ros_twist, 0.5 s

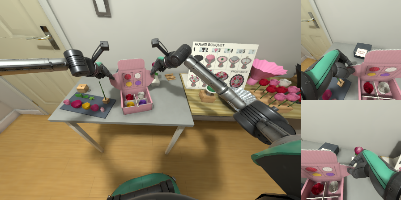R 624 -151 170, 20 47 -86, 94 -34 3, 0, tips 15 42 124, 16 54 125, 7 44 64, -10 41 57, -21 41 52. L 622 67 168, 21 -46 -86, -93 -37 -2, 0, tips 15 -41 124, 16 -54 125, 7 -44 64, -9 -41 57, -21 -40 52. Base. Camera 147 -19 490, 64 -18 -75, -23 -97 3

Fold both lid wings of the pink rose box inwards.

right_twist: {linear: {x: -0.021, y: 0.005, z: 0.001}, angular: {x: 0.08, y: -0.04, z: -0.63}}
right_gripper: {position: 0.000}
right_thumb: {thumb_x: 0.000, thumb_y: 0.000, thumb_z: 0.000}
right_index: {index_x: 0.000, index_y: 0.000, index_z: 0.000}
right_middle: {middle_x: 0.000, middle_y: 0.002, middle_z: -0.001}
right_ring: {ring_x: 0.000, ring_y: 0.002, ring_z: -0.002}
right_little: {little_x: -0.001, little_y: 0.002, little_z: -0.002}
left_twist: {linear: {x: -0.022, y: -0.005, z: 0.002}, angular: {x: -0.07, y: -0.05, z: 0.62}}
left_gripper: {position: 0.000}
left_thumb: {thumb_x: 0.000, thumb_y: 0.000, thumb_z: 0.000}
left_index: {index_x: 0.000, index_y: 0.000, index_z: 0.000}
left_middle: {middle_x: 0.000, middle_y: -0.002, middle_z: -0.001}
left_ring: {ring_x: -0.002, ring_y: -0.004, ring_z: -0.003}
left_little: {little_x: -0.001, little_y: -0.002, little_z: -0.002}
cmd_vel: {linear: {x: 0.000, y: 0.000}, angular: {z: 0.000}}
